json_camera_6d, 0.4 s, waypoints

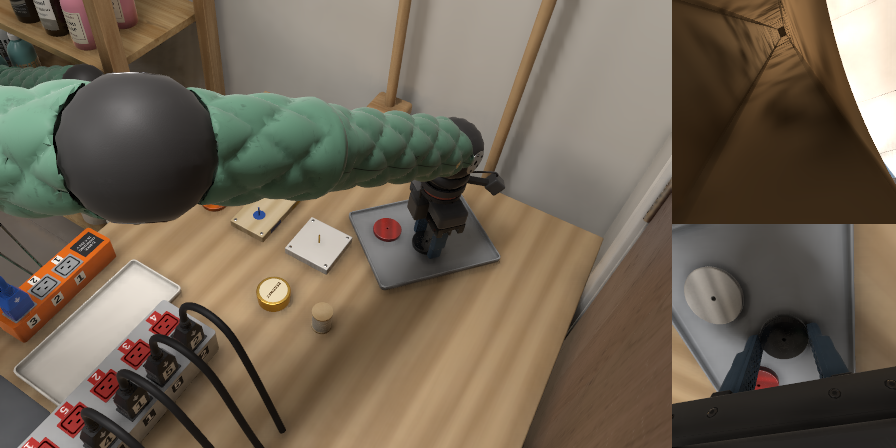R 157 25 980, -5 64 76, 30 74 -60, 49. L -515 -143 1307, -5 65 76, 39 72 -58, 110. Camera 1573, 5 -65 -76
{"right": {"position": [0.157, 0.025, 0.980], "rotation": [0.952, -0.201, 0.232, 0.303, 0.738, -0.603], "gripper": 0.049}, "left": {"position": [-0.515, -0.143, 1.307], "rotation": [0.921, -0.264, 0.287, 0.386, 0.717, -0.580], "gripper": 0.110}}

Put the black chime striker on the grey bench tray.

{"right": {"position": [0.157, 0.025, 0.981], "rotation": [0.951, -0.205, 0.233, 0.307, 0.732, -0.608], "gripper": 0.068}, "left": {"position": [-0.515, -0.142, 1.307], "rotation": [0.921, -0.263, 0.287, 0.386, 0.717, -0.581], "gripper": 0.110}}
